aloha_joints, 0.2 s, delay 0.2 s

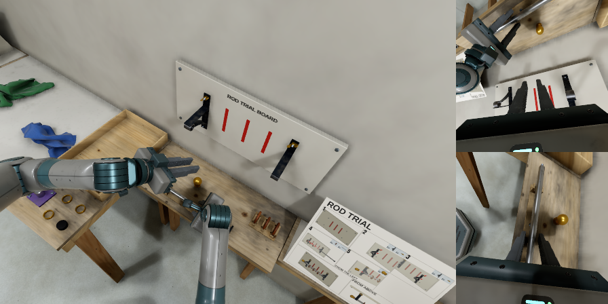R joints 19 -6 -31 90 18 -80 116, 586 114 29, 28 44 -85, 94 6 34, 34. L joints 29 40 -43 140 13 -81 46, 585 157 286, 81 -25 -53, 30 96 0, 25. Torso joints 909. Base. Camera 231 -115 951, 56 25 -79, 56 -82 14
[0.501, 0.702, -0.756, 2.445, 0.233, -1.407, 0.811, 0.19, 0.329, -0.106, -0.545, 1.570, 0.306, -1.398, 2.027, 0.27, 0.909, 0.000, 0.000, 0.000]

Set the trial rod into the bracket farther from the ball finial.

[0.501, 0.702, -0.756, 2.444, 0.233, -1.407, 0.811, 0.19, 0.328, -0.106, -0.541, 1.578, 0.309, -1.402, 2.027, 0.07, 0.909, 0.000, 0.000, 0.000]
